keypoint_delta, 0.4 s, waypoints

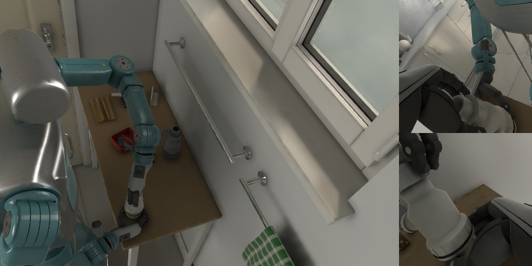R -28 1169 567, 5 31 95, 100 0 -5, 51, tips 16 12 124, 21 78 125, 5 79 125. L -31 1041 573, 0 100 2, 4 -2 100, 57, tips 15 -11 124, 22 -83 125, 4 -83 125. Base. Camera 1949, 14 76 64, 98 -19 0

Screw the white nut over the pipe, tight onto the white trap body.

R500500500516500500486499501t503541488i499474494m500486496 L501499499443501484554500513t500500500i500500500m500500500 B499500500
